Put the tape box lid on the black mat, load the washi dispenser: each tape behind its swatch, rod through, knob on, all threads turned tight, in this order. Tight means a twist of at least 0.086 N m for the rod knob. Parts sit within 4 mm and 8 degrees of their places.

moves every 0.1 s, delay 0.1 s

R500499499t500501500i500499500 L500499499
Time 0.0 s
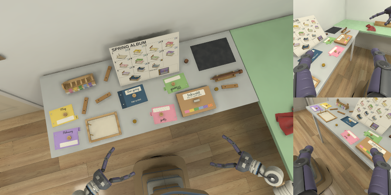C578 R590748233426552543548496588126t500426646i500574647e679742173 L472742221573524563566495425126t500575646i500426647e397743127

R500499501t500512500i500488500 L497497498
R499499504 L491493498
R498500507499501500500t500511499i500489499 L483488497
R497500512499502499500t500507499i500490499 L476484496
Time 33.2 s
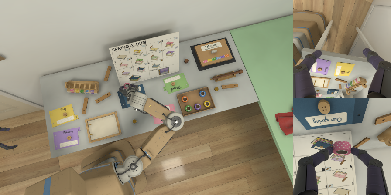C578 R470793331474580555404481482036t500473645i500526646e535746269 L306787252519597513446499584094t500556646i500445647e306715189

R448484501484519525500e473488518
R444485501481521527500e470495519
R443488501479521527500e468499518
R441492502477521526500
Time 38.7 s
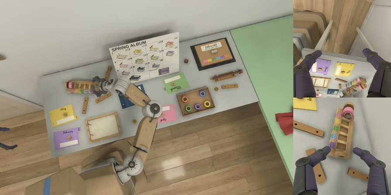C578 R423794331434572521491465593050t500466646i500532646e512754284 L306787252519597513446499584094t500556646i500445647e306715189

R562501490509494489500
R562501490509494489500
R565501490510493488500
R565501490509493488500
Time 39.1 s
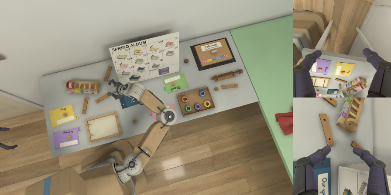C578 R450795326444578527477454586050t500466646i500532646e530751274 L306787252519597513446499584094t500556646i500445647e306715189

R564501491508493488500
R565502490508493487500
R565501490508493487500
R564501490508493487500
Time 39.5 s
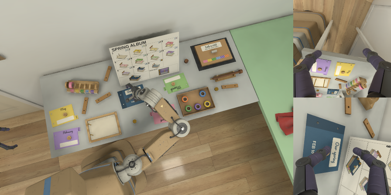C578 R479797322456584533459449576050t500466646i500532646e544748259 L306787252519597513446499584094t500556646i500445647e307716189

R564501489508492487500
R566502489507492487500
R564502490506493487500
R564502490506493486500e509483470
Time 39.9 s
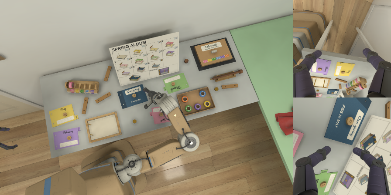C578 R508798317468587538441451564050t500466646i500532646e553744243 L306787252519597513446499584094t500556646i500445647e307716189

R564501491506492486500e507479470
R563500490506492486500
R562500490505493486500
R561501490504493486500
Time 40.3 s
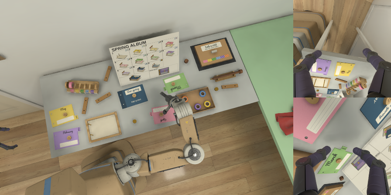C578 R537799313482589542425459553050t500466646i500532646e556737229 L306787252519597513446499584094t500556646i500445647e307716189

R561501490504493486500
R559501491504493486500
R556501491503493487500
R554501491503494487500
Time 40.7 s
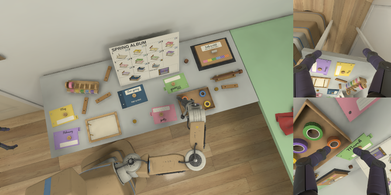C578 R564800308495589546413473542050t500466646i500532646e556733223 L306787252519597513446499584094t500556646i500445647e307716190

R551501492502494487500
R547501493502495488500
R543501493502495489500
R540500494501495490500
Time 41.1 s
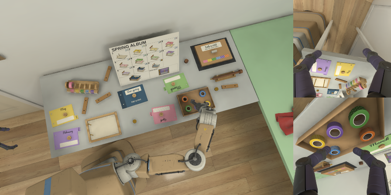C578 R587801305506587548406488533050t500466646i500532646e556731222 L306787252519597513446499584094t500556646i500445647e307716190

R531500495501497492500
R521500496501498495500
R510499498500499497500
hold
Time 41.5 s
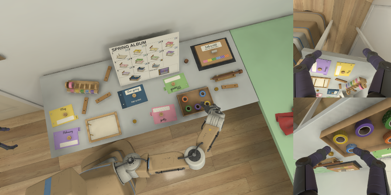C578 R602802302513586550404499527050t500466646i500532646e556732225 L306787252519597513446499584094t500556646i500445647e307716190

R499498499
hold
hold
hold
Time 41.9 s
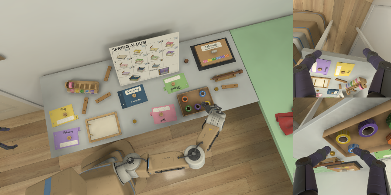C578 R603802302514586549404500527050t500466646i500532646e556732226 L306787252519597513446499584094t500556646i500445647e307716190

R498498499
R497498500
hold
hold
hold
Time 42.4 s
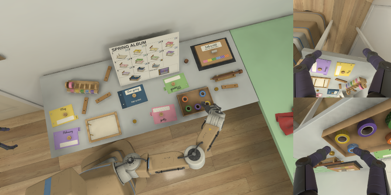C578 R602802303514586549404500527050t500466646i500532646e556732225 L306787252519597513446499584094t500556646i500445647e307716190

R500503500
R500508502
R501514503
R501518503
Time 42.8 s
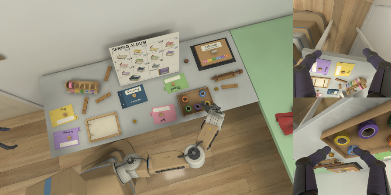C578 R602805303514586549404500527050t500466646i500532646e556733226 L306787252519597513446499584094t500556646i500445647e307716190

R500517502
R500512500t500506500i500496501
R500508499
R500504499t500506499i500495500
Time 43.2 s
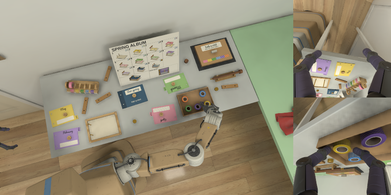C578 R603812305514586549404500527046t500469646i500531647e556737228 L306787252519597513446499584094t500556646i500445647e307716190

R500501499t500506500i500494500
Rt500506500i500494500
Rt500503500i500495499
Rt500507497i500487496
R499495499t500512495i500480493
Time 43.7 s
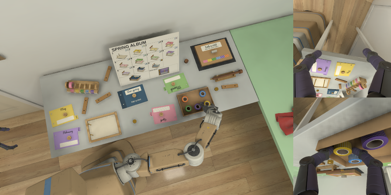C578 R603813305514586550404500527039t500474647i500529647e557738229 L306787252519597513446499584094t500556646i500445647e307716190

R499490499t500513495i500480493
R500483498t500514496i500480494
R499480498
R499482499
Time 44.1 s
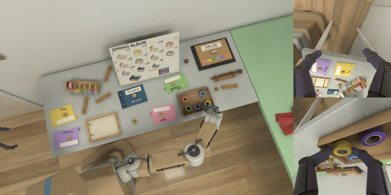C578 R603810305514586549404500527036t500474646i500527646e556736228 L306787252519597513446499584094t500556646i500445647e307716190

R499487499
R500493499
hold
hold
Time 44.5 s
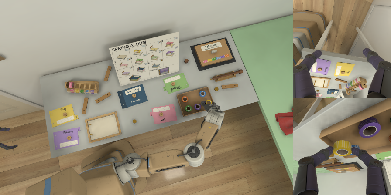C578 R603805305514586549404500527036t500474646i500527646e556734228 L306787252519597513446499584094t500556646i500445647e307716190

R492495499500501502500
R483492501500502504500
R473489502500503507500
R463486503500504509500e501498494
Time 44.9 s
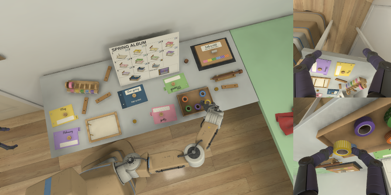C578 R599803305512586549404497528036t500474646i500527646e556733227 L306787252519597513446499584094t500556646i500445647e307716190

R457485504499505511500
R453485505499505512500
R449486506498505513500
R446487506498506514500
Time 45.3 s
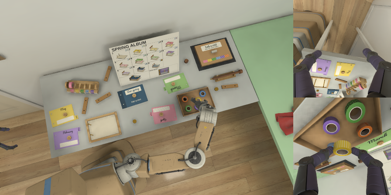C578 R581798308503588548408484535036t500474646i500527646e556731224 L306787252519597513446499584094t500556646i500445647e307716190

R443489506497506514500
R439490506497507515500
R437491507496507515500
R436492508496507516500e497504518
